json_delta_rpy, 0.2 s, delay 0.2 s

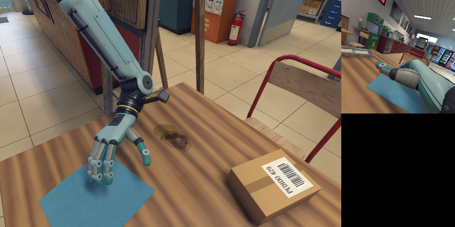R 440 619 794, 29 51 -81, 82 30 48, 38, tips 91 48 93, 21 96 125, 4 106 125, -13 109 121, -29 99 105. Camera 511 894 1213, -47 -58 -67, -78 62 1

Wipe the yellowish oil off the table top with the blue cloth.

{"arm": {"position": {"x": 1.0, "y": 0.2, "z": -2.0}, "grip": 0.39, "thumb": {"thumb_x": 0.0, "thumb_y": 1.2, "thumb_z": 0.0}}}
